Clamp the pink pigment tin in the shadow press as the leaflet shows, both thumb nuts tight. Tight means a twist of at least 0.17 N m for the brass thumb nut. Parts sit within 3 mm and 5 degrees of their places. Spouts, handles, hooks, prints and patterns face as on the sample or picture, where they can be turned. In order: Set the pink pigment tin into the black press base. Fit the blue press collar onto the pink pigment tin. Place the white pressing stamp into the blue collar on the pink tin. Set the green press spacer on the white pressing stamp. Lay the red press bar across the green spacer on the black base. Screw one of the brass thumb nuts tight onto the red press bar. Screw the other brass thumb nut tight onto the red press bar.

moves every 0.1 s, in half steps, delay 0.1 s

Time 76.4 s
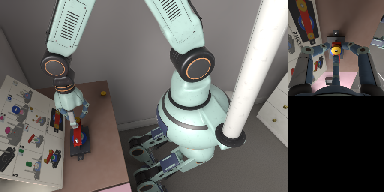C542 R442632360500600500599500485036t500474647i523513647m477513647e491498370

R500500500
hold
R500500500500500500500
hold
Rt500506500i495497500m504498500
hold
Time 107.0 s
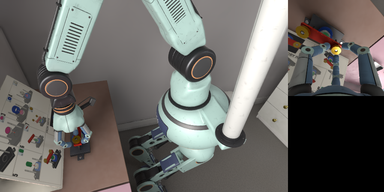C542 R448632339500600500542500409036t500474647i523513647m477514647e493499361

R500500500500392500500
R500500500500394500500
R500500500500394500500
R502500499500396500500
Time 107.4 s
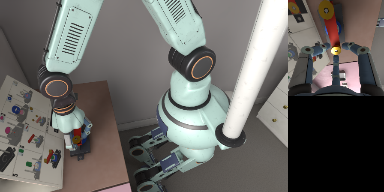C542 R448632339500600500594500466036t500474647i523513647m477514647e493499361

R500500500500402500500
R500500500500438500500
hold
hold
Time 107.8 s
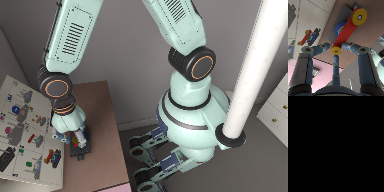C542 R448632339500600500595500530036t500474647i522513647m477514647e493499361

R500500500500500500500
hold
Rt500506500i496497500m505497500
hold
Rt500506500i495497500m505497500
Rt500506500i495497500m505497500
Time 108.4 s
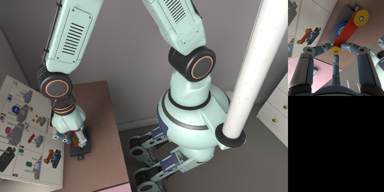C542 R448632339500600500595500532029t500478647i520512647m480512647e493499361

Rt500501500i495497500m505497500
Ri499500499m505497499
Rt500506497i494497497m505497497
R500500500t500511496i490494495m510494495
R500500500500508500500i489494495m510494495
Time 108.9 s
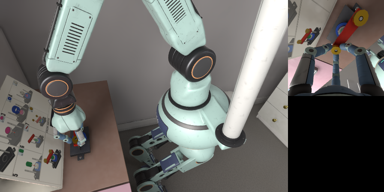C542 R448632339500600500595500532023t500480647i518510647m484509647e493499361

R500500500500544500500m510494495
R500500500500582500500
R500500500500602500500
R502500499500606500500t500509496i488494495m511492494
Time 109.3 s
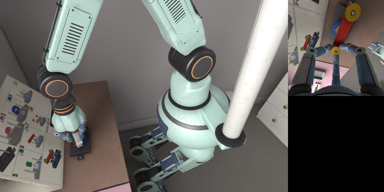C542 R448632339500600500600500501021t500482647i517509647m484510647e493499361

R502500499500606500500t500511495i487493493m512491493
R500500500500606500500t500512494i485493492m513491492
R500500500500606500500
R500498500500606500500i486494493
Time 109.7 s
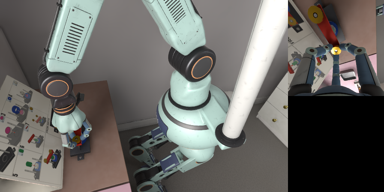C542 R448632339500600500571500429021t500482647i517509646m484510647e493499361

R499498498500606500500
R499500498500608500500
R499498498500608500500
R499498498499606498500
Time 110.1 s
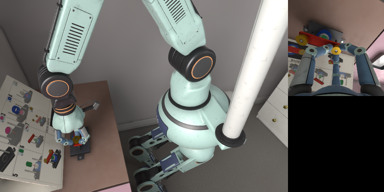C542 R448632339500600500499500400021t500482647i517509646m484510646e493499361

R499498498500604500500
R500498500500606500500
R500498500500608500500
R500498500500606500500
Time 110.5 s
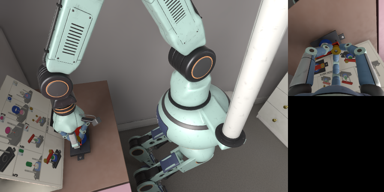C542 R448632339500600500428500430021t500482647i516509646m484509646e493499361

R500500500500604500500
R500498500500606500500
R500498500500608500500
R500500500500608500500
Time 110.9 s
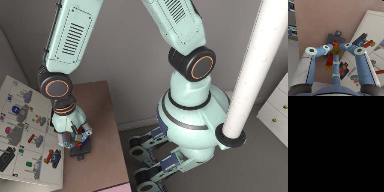C542 R448632339500600500400500502021t500482647i516509646m484510646e493499361

R498498501500606500500
R498498501500604500500
R500498500500606500500
R500498500500606500500
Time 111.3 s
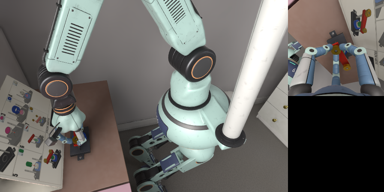C542 R448632339500600500431500573021t500482647i516509646m484509646e492499361

R500500500500606500500
R500498500500608500500
R500498500502606499500
R500498500502606499500
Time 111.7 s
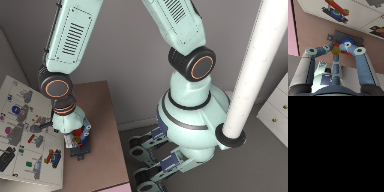C542 R448632339500600500504500600021t500482646i516509646m484510646e493499361

R500498500500606500500
R500498500500598500500
R500498500500562500500
R500498500500522500500
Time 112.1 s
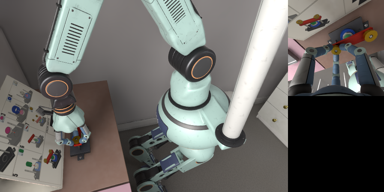C542 R448632339500600500572500569021t500482646i516509646m484510646e492499361

R502498499500504500500t500510496i488495495m511491494
Rt500508497i490497496m509492495
hold
Rt500507497i491497496m507494496
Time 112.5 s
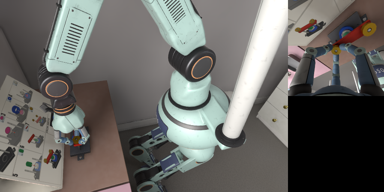C542 R448632339500600500579500561021t500482647i517509647m484509647e493499361

Rt500503499i497499499m503498499
Rt500499500i501500500m499501500
Rt500497500i503501500m497502500
Rt500495500i504502500m496502500
R500500500t500493499i505504499m495503499
Rt500495500i503503500m496502500
